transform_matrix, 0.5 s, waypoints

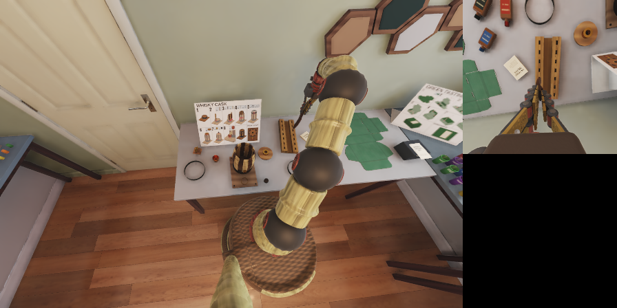R 619 -459 235, 0 -1 -100, 29 96 -1, 6. Base. Camera 44 167 946, 48 -13 -87, -26 -97 0
matrix: -0.957 0.289 0.004 0.619 0.289 0.957 -0.011 -0.459 -0.007 -0.009 -1.000 0.235; gripper: 0.006
base: 0.000 0.000 0.000

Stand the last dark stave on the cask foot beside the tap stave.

matrix: -0.885 -0.466 0.000 0.557 -0.466 0.885 -0.001 -0.374 0.001 -0.001 -1.000 0.254; gripper: 0.000
